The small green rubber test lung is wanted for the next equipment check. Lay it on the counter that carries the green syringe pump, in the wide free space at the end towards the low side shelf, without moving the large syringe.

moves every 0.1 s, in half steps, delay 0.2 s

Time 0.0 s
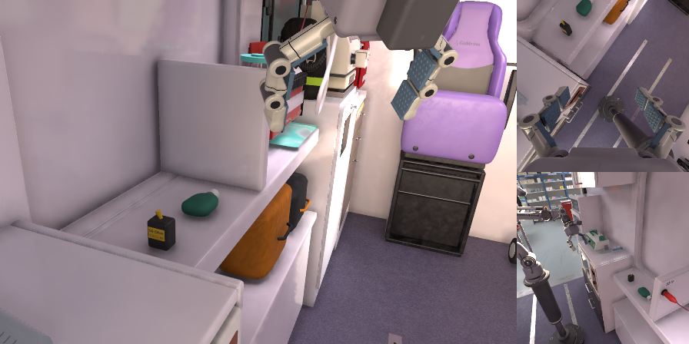C521 R520515336494586551597492524106

hold
R493504513500504502500
R483512535500510504500
R471520560500516504500
R459524577501520506500
R454526586501522506500
R452528590501520506500
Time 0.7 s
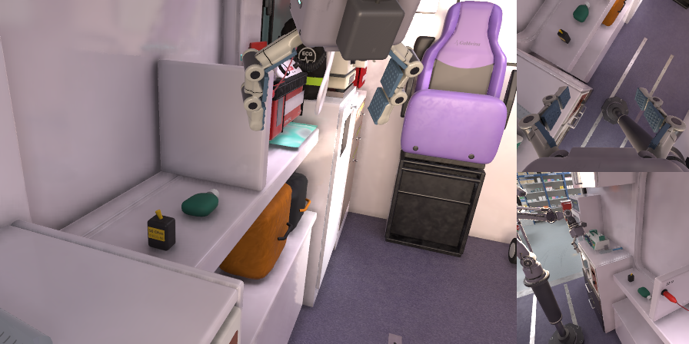C521 R516518345497586552599495515106

R452530590502518504500
R452530588502518504500
R452530586502516502500
R452530586502516502500
R452532586502514502500
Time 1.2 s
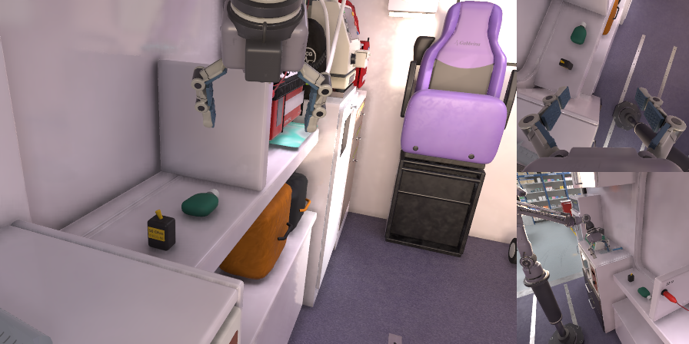C521 R503526370503585552600499496106

R454534586502514502500
R455536584502514502500
R455538584502512500500
R457540583502512500500
R459544583502512500500
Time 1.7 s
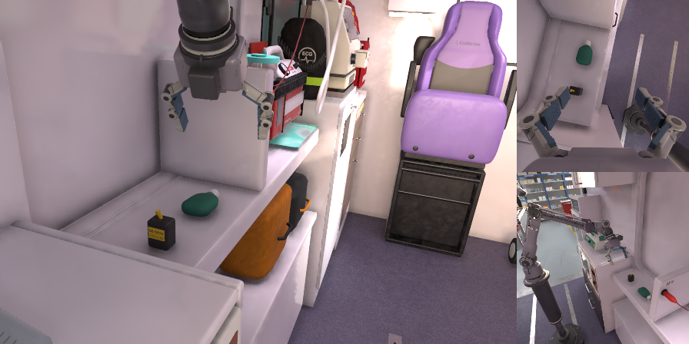C521 R490535393509585552598500483106

R463550581502512500500
R465556577502510500500
R470564572502510500500
R476572566500510500500
R485572553500510500500
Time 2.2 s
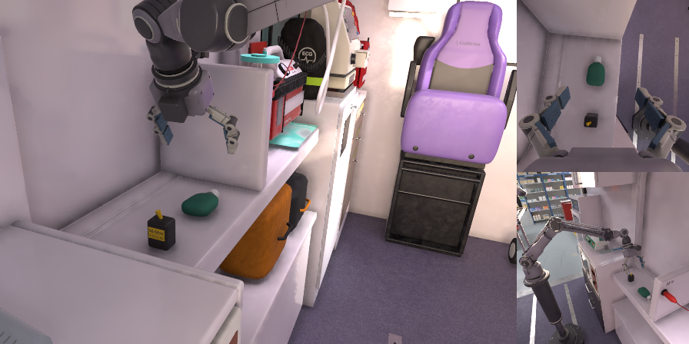C521 R480548415515584552596500472106

R495564538502508500500
R498542520
R499518506
hold
hold
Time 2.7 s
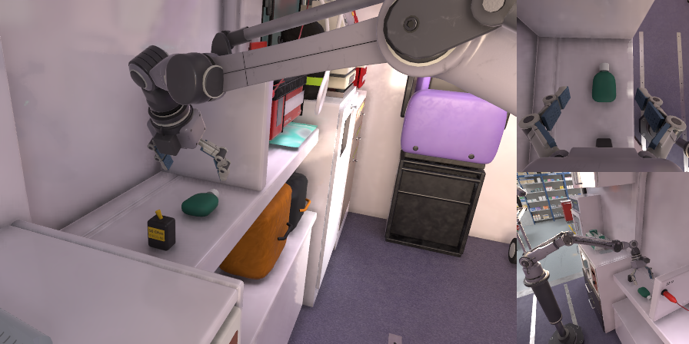C521 R477564426519584551594500465106

hold
hold
R504516504
R509534511
R513548515
R511554515
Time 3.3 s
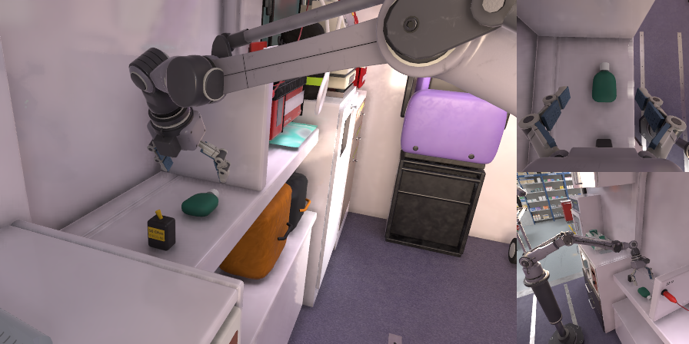C521 R477565426519584551594500466106

R509546513
R505534508
R501524506
R502516504
R502508502
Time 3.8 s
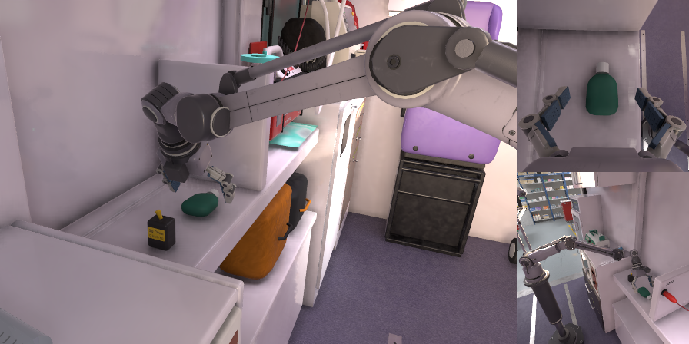C521 R480577429519584551594500466106

hold
hold
R500500500500500500460
R500500500500500500460
R500500500500500500460
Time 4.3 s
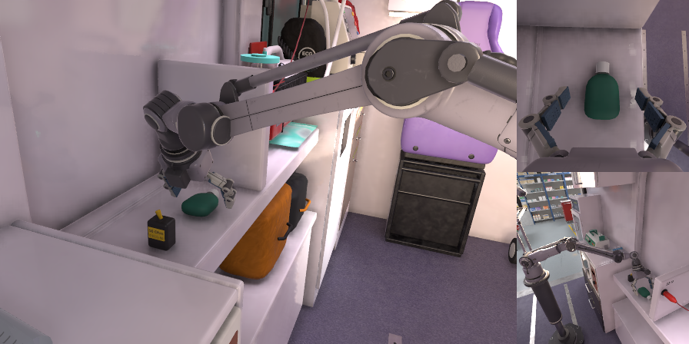C521 R480579430519584551594500466106

R500500500500500500460
hold
hold
hold
hold
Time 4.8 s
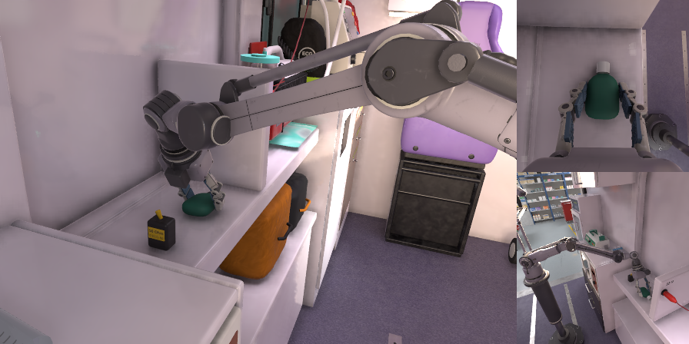C521 R480579430519584551594500466052

hold
R500484498500498500500
R499464492
R498444480500492500500
R497432466500486500500
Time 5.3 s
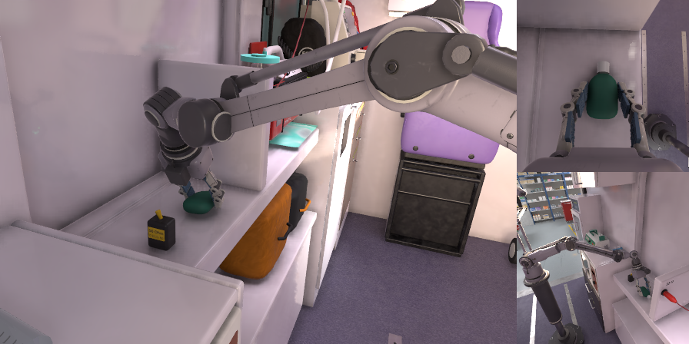C521 R480577430518584551594500466050

R498434454498482500500
R498442448498480500500
R498456452500482500500
R497472464500486500500
R500486482500492500500
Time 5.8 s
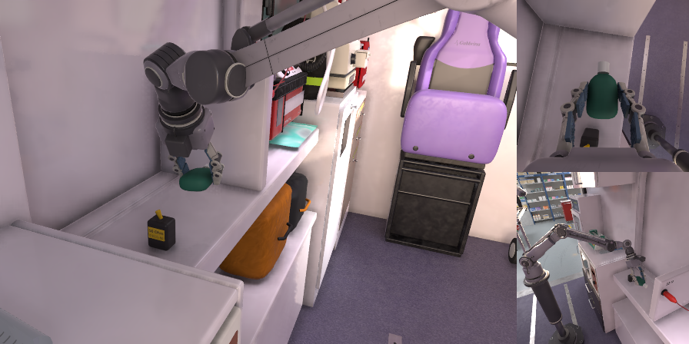C521 R479561419511584553598500480050

R501496494
hold
R500500500
R500500498500498500500
R500496478498490500500
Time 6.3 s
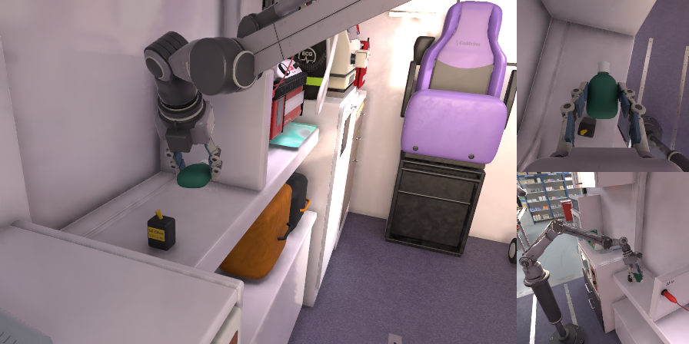C521 R479558415508584554599500485050

R498492452498482500500
R496486427500474500500
R495480413498466500500
R496474407498464500500
R496474407498464500500
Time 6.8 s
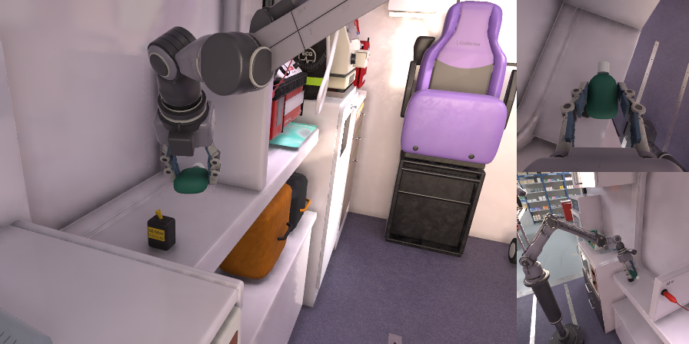C521 R479556403500584554600500501050

R498474407496464500500
R498474405496464500500
R496474405498464500500
R496476407498464500500
R496480407498464500500
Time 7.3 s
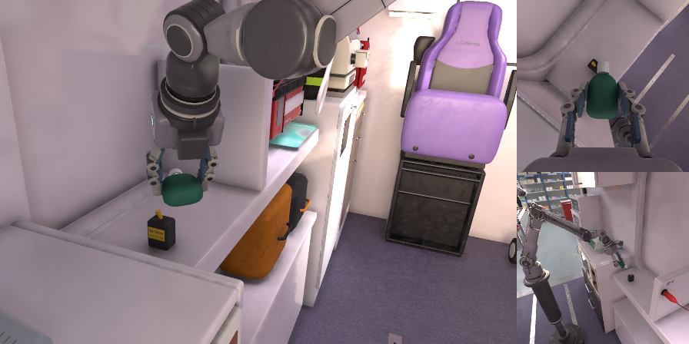C521 R478549377482586549594500535050

R496484405498464500500
R496488405500464500500
R496494405500464500500
R498506407500464500500
R498520411500466502500
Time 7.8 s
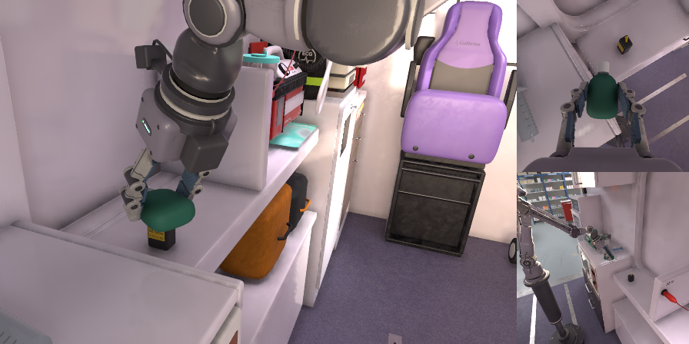C521 R477544352467586540577500564050

R498534434500474502500
R500542458500484502500
R498538480500492500500
R499528492
R500518498
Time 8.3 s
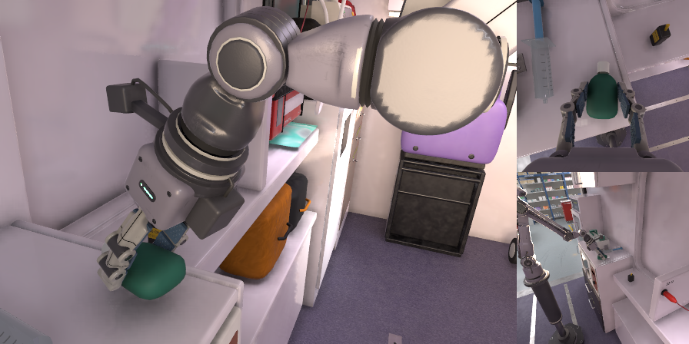C521 R477552334457585531559500581050

R500512500
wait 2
R500500500
hold
R500500500500500502530
hold
